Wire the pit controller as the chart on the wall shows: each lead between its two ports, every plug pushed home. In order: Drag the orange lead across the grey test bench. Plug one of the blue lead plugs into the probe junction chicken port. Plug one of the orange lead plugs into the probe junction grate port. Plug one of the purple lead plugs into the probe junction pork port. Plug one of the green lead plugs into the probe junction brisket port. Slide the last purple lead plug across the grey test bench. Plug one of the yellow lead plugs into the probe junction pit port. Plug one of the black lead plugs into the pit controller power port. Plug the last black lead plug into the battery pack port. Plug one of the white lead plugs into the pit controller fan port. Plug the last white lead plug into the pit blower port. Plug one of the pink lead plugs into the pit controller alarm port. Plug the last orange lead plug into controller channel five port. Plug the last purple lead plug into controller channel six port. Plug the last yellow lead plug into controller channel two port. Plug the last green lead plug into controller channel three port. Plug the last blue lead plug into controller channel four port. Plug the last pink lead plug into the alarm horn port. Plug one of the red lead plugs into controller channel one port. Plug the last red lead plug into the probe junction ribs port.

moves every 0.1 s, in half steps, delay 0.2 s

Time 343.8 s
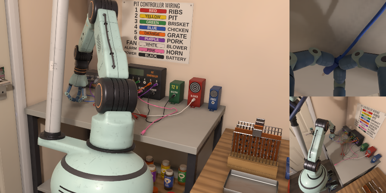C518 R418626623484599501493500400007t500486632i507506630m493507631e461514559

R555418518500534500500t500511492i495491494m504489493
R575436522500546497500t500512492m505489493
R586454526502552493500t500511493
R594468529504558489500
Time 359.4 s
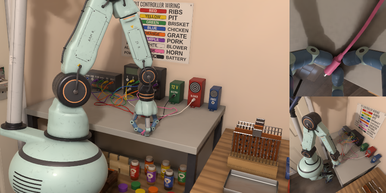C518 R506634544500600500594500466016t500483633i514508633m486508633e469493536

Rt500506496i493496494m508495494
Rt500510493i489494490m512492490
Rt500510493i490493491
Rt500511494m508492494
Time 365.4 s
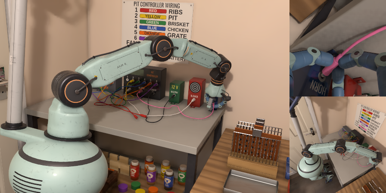C518 R590628616501595531400500502007t500484632i508505631m492505631e515548557

hold
hold
R500498503
R500498503502500499500
R497494503504500499500
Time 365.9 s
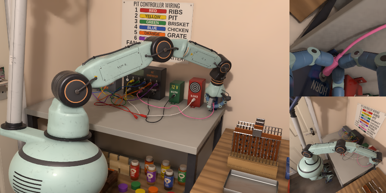C518 R590628617501595531400500502007t500484632i508505631m492505631e516549558

R494492502507500499500
R491488505508500501500
R488486505510500499500t500512494i489494491m511494491
R487484509510500499500
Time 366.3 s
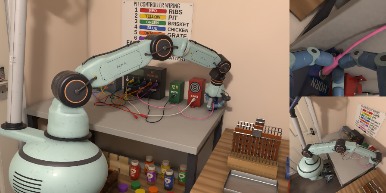C518 R590627617501594534400500502007t500484632i508505631m492505631e515546557

R485482510510500499500
R491488511t500514492m510493490
hold
Ri492490492
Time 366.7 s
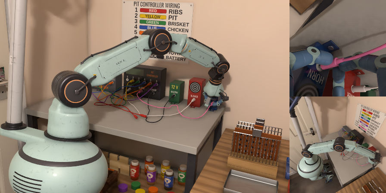C518 R588625617501592540400500503007t500483634i505507630m493505631e513541556

hold
hold
R499494511502496499500
R500494513
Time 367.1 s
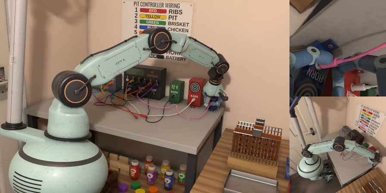C518 R587625617501592540400500503007t500483634i504508630m493505631e513540556

R503496516
R503496519
R504496520
R504496523
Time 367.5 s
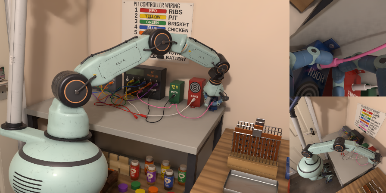C518 R588625618501592540400500503007t500483634i504508630m493506631e513542556

R503496519
R503496519
hold
R500496518
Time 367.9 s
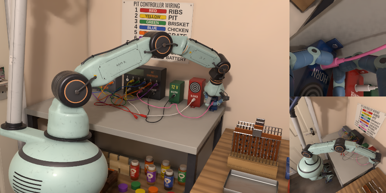C518 R589625619501592540400500503007t500484634i505508630m493506631e514544556

hold
hold
R499496514t500512492i492492493m508492492
R497496508t500505495i500497497m500497497
R495498504t500497498i509502501m491502501
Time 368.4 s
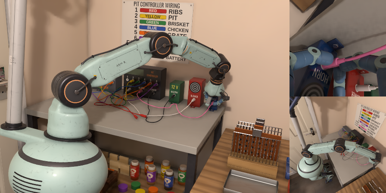C518 R589625619501591540400500503007t500484634i505508630m494507631e514544556

R494498500t500495499i513504503m488504502
R493498495t500495500i514505504
R493498492i512502503
Rt500499499i504500501
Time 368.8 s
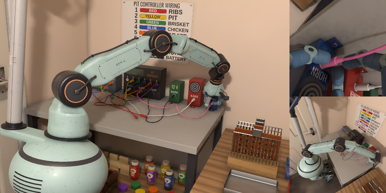C518 R588625619501591541400500502020t500479633i513510631m485508632e514543556

hold
Rt500501500i498499500
Rt500501500
R497496497
R485476489
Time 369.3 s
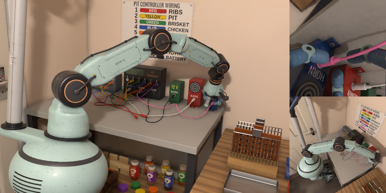C518 R588625618501591541400500501028t500478633i519511633m481510633e513541556

R470452481
R445440473500504500500
R424444467498510501500
R413454467496528501500
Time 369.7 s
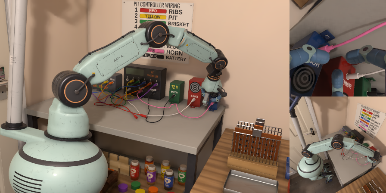C518 R583618615501591541400501502027t500478633i518511633m481510633e510534554

R413464469494544502500
R422474474494554502500
R433482481493560504500
R439488484493562504500
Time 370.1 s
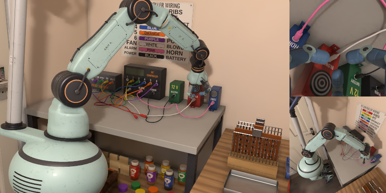C518 R565609608511592538404500527027t500478632i518511633m481510633e493512550

R443490486494560505500
R443492486494560505500
R446494486494560505500
R444494487495560507500
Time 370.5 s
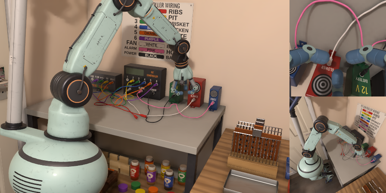C518 R552606604523594526426500567027t500478632i518511633m481510633e478501547

R444496487495560507500
R444498487497562508500
R443500486497562508500
R444502485498562507500
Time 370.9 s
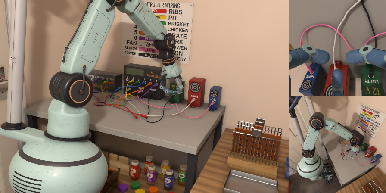C518 R540605600528595511463500593027t500478632i518511633m481510633e469497546

R446502486499562508500
R446504486499562508500
R446508486501562507500
R446510486501560507500
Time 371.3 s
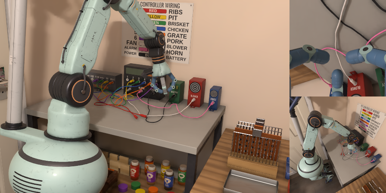C518 R528605597525597498508500600027t500478632i518511633m481510633e464495546

R446512486502560509500
R446514486504562507500
R449518486504560505500
R447524485504560505500
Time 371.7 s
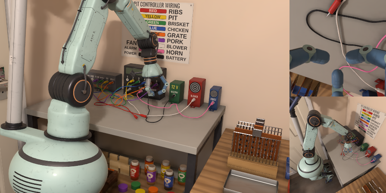C518 R516608593517598490552500585027t500478632i518511633m481510633e462495546

R444532485504560505500
R440550486503556503500
R442566484501546502500
R461568489501528502500
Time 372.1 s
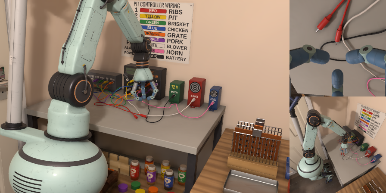C518 R503614590509599487585499553027t500478632i518511633m481510633e460494546

R479560494
R493536498
R497512500500500500500
hold
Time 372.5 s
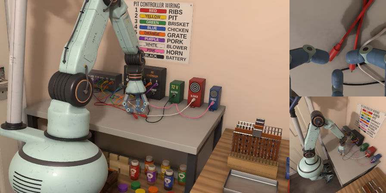C518 R496628588506599486593499538027t500478632i518511633m481510633e462497552

hold
R502514499
R503526497500502500500
R503526497
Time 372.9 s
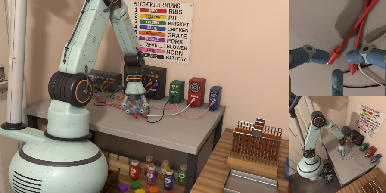C518 R496629588507599486593499538027t500478632i518511633m481510633e463498553

R502518499
hold
R499504498
hold
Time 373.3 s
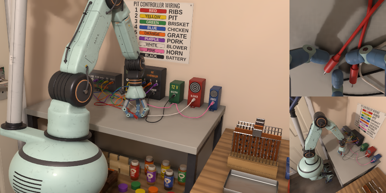C518 R496633588506599486593499537026t500478632i518510632m481510633e465500556

R499504498498500501500i501500501
hold
hold
R500502497t500505500i497498501m505498500
R500500497
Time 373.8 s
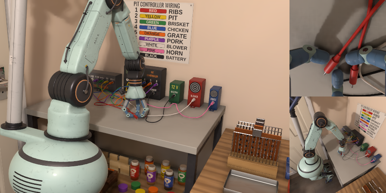C518 R496633588506599486593499537026t500479632i518511632m481510633e465500556

Ri497498501m505498500
Rt500504500i496497500m505497499
Ri496497500m505497500
Rt500504500i496497500
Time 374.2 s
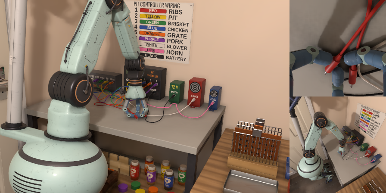C518 R496633588506599486593500537018t500483632i515509632m486509633e465500556

Rt500498500i496498500m499500499
Ri496497500
Ri496497500
Rt500501500i498499500m498500500
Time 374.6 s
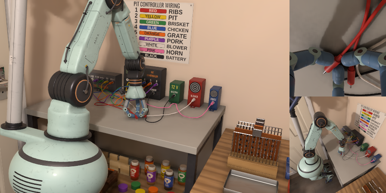C518 R496633588506599486593500537012t500485633i512507633m489508634e465500556

Rt500495500i510506500m494503501
R500500500t500494500i513507500
Ri514507500
R500498500t500499500m498501500
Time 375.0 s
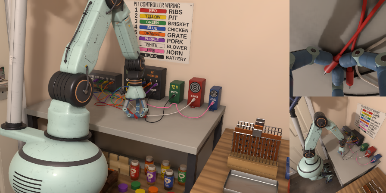C518 R496633588506599485593500537015t500482633i510506632m486508633e465500556

R500498500i507503501
R500496500i504502501
R500492503i502501501
R500486503i500500501
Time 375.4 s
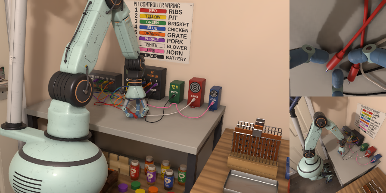C518 R496633587506599485593500537030t500478633i522513632m482511633e465500555

R500482500i496498501
R499480498i495497500
R500484500i495497500
R500492500
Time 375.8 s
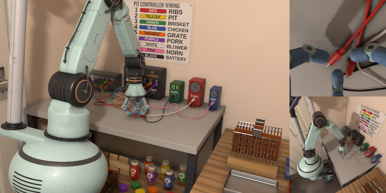C518 R496630588506599485593500537031t500478633i523513633m481511633e464499554

hold
hold
R497510500t500499500i501501500m499501500
R496518498
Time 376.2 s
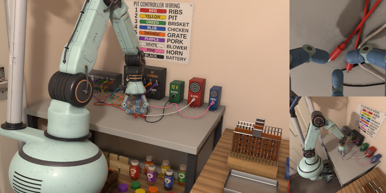C518 R496628588506599485593500537027t500478633i519511633m481511633e463498552

R496522498
R497522500
R500516500
R500510500
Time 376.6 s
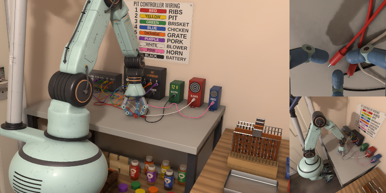C518 R495631587506599485593500537029t500477633i519511633m481511633e464499554

R500506500
hold
Ri502501501
hold
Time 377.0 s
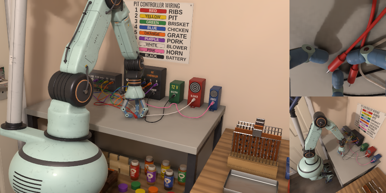C518 R495633588506599486593500537029t500477633i519511632m480511633e465500555

hold
hold
R500502500i503501502
R502502506
R505502512
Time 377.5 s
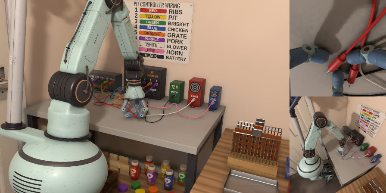C518 R495633587506599486593500537029t500477633i519511632m480511633e465500555

R505502509
hold
R501502502
Ri504502503
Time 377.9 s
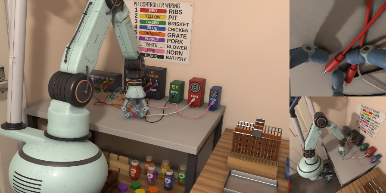C518 R496633589506599486593500537029t500477633i519511632m480511633e465501556

hold
Ri504503503
Rt500505500i498499502m505497500
Ri497499501
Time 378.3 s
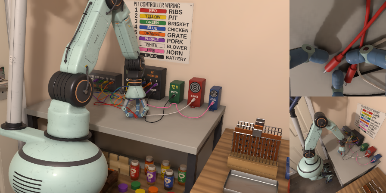C518 R496633589506599486593500537029t500477633i519510632m480511633e465501556

Rt500505500i496498501
Rt500504499i496498500m505497499
Rt500504500i496498500m505497500
Rt500504500i496498500m505497500
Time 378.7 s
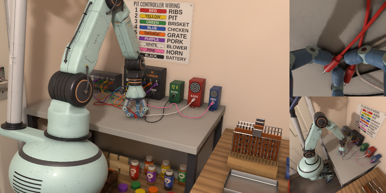C518 R496633589506599486593500537020t500482633i516509633m485509633e465501556

Rt500499500i496498500m500499500
Ri496498500m499500499
Ri496497500
Ri496497500
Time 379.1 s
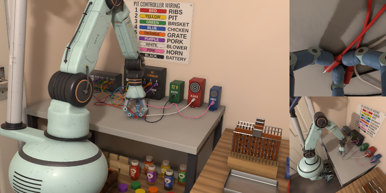C518 R496633589506599486593500537014t500484633i513508633m488507634e465501556

Ri496497500
Ri499500500
Rt500505497i495497496m506497496
Rt500509495i491494492m511493492
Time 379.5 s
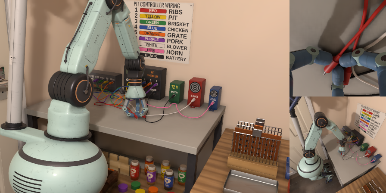C518 R496633589506599486593500537012t500483633i509505633m487507633e465501556

Rt500512493i487492489m514492489
Rm511492491
hold
Ri489492491m509491492
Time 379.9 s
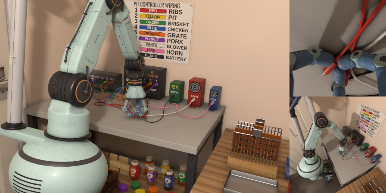C518 R496633589506599486593500537006t500485632i507505630m493507630e465501556

Rt500507497i493494495m504493496
R500500500
R500492500t500509495i491493493m506492494
R500482500t500510495m507492493
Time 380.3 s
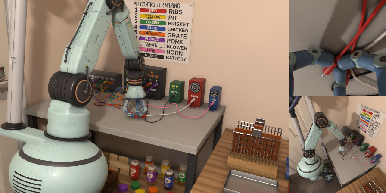C518 R496633589506599485593500537006t500485632i506505631m494507630e465501556

R500478500
R500480500i491493492
R500486500
hold
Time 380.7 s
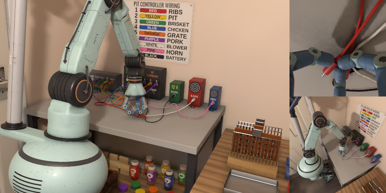C518 R496630589506599485593500537006t500485632i506505631m494508631e464499554

R500500500
hold
R500496500
R500474500
R501450502
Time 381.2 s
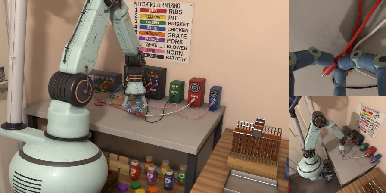C518 R496628589506599485593500537006t500486632i506505631m494508631e463498553

R500422506500494500500
R495404510500484500500t500510494i490492491m508491492
R491408521500464500500i489492491
R489422530498448501500t500511493i489491490m509490491
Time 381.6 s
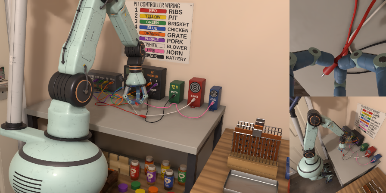C518 R496615590507599486592500540006t500486632i506505631m494508631e459495547

R490444538498440501500
R490460540500438503500
R487472543498438504500
R487478546498440504500
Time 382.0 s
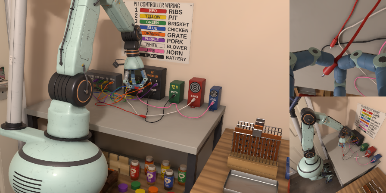C518 R494600597511599489569500573005t500486632i506505631m494508631e453491539

R486484549498440507500
R486488551497438508500
R486494551495440507500
R486496551495440507500
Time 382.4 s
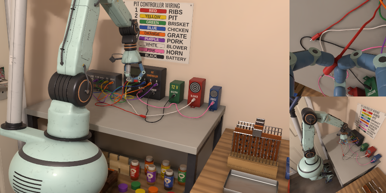C518 R491595607511599493528504596005t500486632i506505631m494508631e453491541

R486498551492440507500
R486500551492438507500
R486502551493438504500
R485504550494440502500
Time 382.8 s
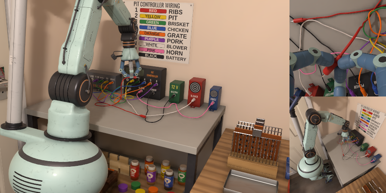C518 R487594619510599492482510598005t500486632i506505631m494508631e455494549

R486506551493438504500
R486508551491438502500
R486510551492438499500
R486510549493440498500
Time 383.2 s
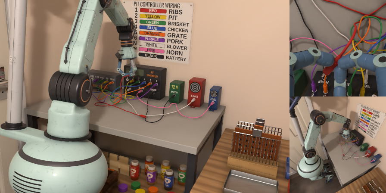C518 R484595630511599491439514578005t500486632i506505631m494508631e455499558

R486512549493440498500
R486514551492438497500
R486518554493438495500
R486522560492440494500
